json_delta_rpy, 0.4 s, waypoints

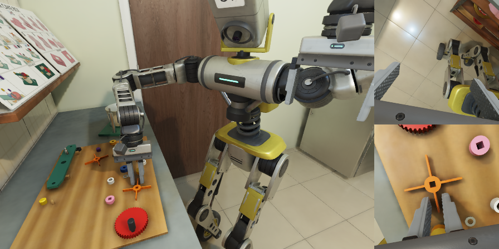R 433 -96 23, 14 22 -97, 84 -54 0, 18. L 195 281 309, 0 0 -100, 0 -100 0, 110. Base. Camera 613 359 441, -59 -67 -44, -74 67 -3

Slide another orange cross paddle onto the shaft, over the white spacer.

{"right": {"rotation": {"roll": 0.0, "pitch": -0.1, "yaw": 0.0}, "grip": 0.00}}
